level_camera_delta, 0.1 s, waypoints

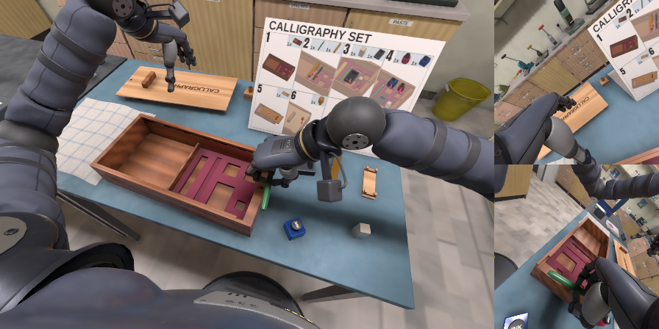R 47 407 230, 1 100 0, -96 1 28, 2, tips 17 34 106, 19 57 107, 6 45 64, -10 42 58, -21 41 52. L -165 311 493, 0 100 0, -28 0 -96, 96, tips 15 12 123, 21 -106 124, 4 -106 125, -13 -107 122, -28 -104 102. Base. Head 16 56. Camera 511, 0 82 57, 100 0 0

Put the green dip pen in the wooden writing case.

R426512527500500501498t500502499i501496498m500500500r500500500l501500500 L500500500
